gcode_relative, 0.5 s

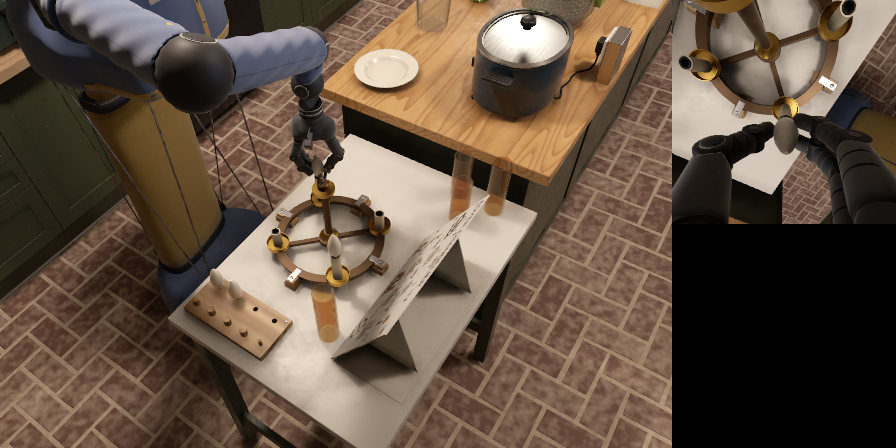R 554 -64 161, 1 0 -100, -95 -30 -1, 21, tips 0 -23 177, 15 21 178, -15 21 178. Base. Camera 1180 -1000 1255, -34 54 -77, 88 46 -7

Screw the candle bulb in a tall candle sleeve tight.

G91 G1 X0.3 Y-2.2 Z-0.5 A0.5 B0.2 C-51.3 S6.3
M100 (index) 0.0 -1.0 0.0
